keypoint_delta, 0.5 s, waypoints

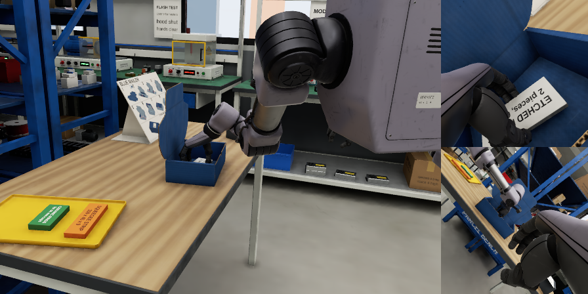R 419 356 1228, -45 85 27, -88 -47 1, 34, tips 15 22 125, 23 71 126, 5 71 125, -13 71 122, -33 72 109. L -66 471 1261, 0 100 0, 93 0 -38, 53, tips 15 -11 124, 23 -79 126, 5 -79 125, -14 -79 122, -34 -73 109. Base. Camera 498, 1 30 95, 100 -4 0

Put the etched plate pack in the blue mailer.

R500500500504502500496498500t500500500i500500500r500499500l500500500 L501510500484500504512499494t502481498i499510499m500506499r500502499l500500500 B500500500
